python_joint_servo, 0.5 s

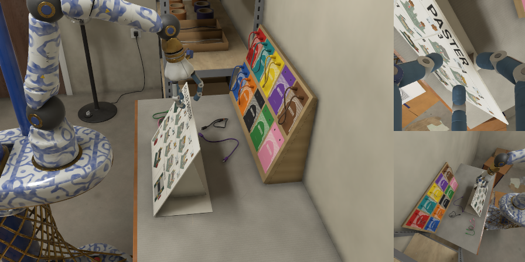R joints 26 7 34 107 -6 55 71, 494 39 313, 20 2 -98, 48 -87 8, 44, tips 0 -30 147, 26 15 147, -26 15 147. Torso joints 586. Base. Camera 387 -1071 963, 10 81 -57, 99 -13 -1
arm.servo_j([0.453, 0.130, 0.593, 1.874, -0.099, 0.960, 1.240])
arm.gripper.move(0.044)
arm.move_thumb(0.000, -0.030, 0.147)
arm.move_index(0.026, 0.015, 0.147)
arm.move_middle(-0.026, 0.015, 0.147)
torso.move(0.586)
base.move(0.000, 0.000, 0.000)

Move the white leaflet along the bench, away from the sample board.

arm.servo_j([0.437, 0.163, 0.597, 1.868, -0.137, 0.965, 1.262])
